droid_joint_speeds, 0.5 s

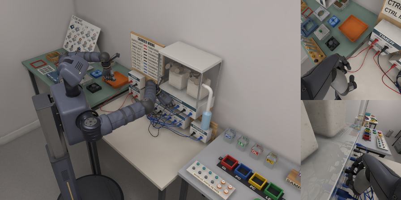R joints 91 -2 -104 59 -124 92 -32, 688 -14 980, 43 11 -90, 26 -97 0, 1, tips 18 35 106, 18 57 108, 7 45 62, -10 43 55, -22 42 51. L joints 112 82 -99 127 -91 98 -40, 407 337 1058, 18 -50 -85, 0 -86 50, 9, tips 18 -30 106, 18 -64 108, 7 -44 74, -10 -40 66, -21 -39 60. Torso joints 703. Base. Camera -142 -1209 2133, 39 69 -61, 88 -48 1

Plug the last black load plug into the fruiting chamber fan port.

[-0.02, -0.02, 0.03, -0.06, -0.03, -0.01, -0.04, 1.00, -0.005, -0.001, 0.000, 0.000, -0.001, -0.003, 0.000, 0.000, 0.000, 0.000, 0.000, 0.000, 0.000, 0.000, 0.000, 0.00, 0.00, 0.00, -0.01, 0.00, -0.01, 0.00, 0.91, 0.000, 0.000, 0.000, 0.000, 0.000, 0.000, 0.000, 0.000, 0.000, 0.000, 0.000, 0.000, 0.000, 0.000, 0.000, 0.001, 0.000, 0.000, 0.000]
